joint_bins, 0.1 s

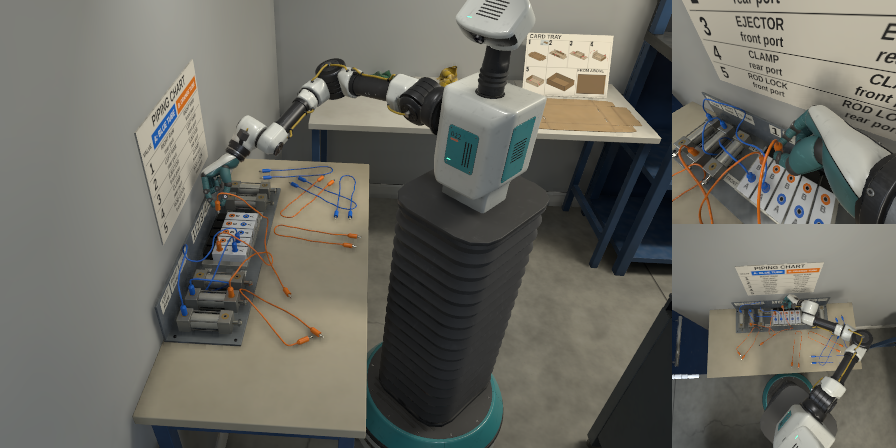R joints -19 85 105 60 -23 76, 499 -472 1032, 34 50 -80, 84 -55 2, 2, tips 15 34 124, 16 58 126, 7 45 63, -10 43 56, -22 42 50. Torso joints 399. Base. Camera 1034 603 1864, -53 -58 -61, -75 66 2

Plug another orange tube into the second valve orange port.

139 114 127 129 115 115 0 128 128 128 128 128 128 128 128 128 128 128 128 128 128 128 128 128 128 128
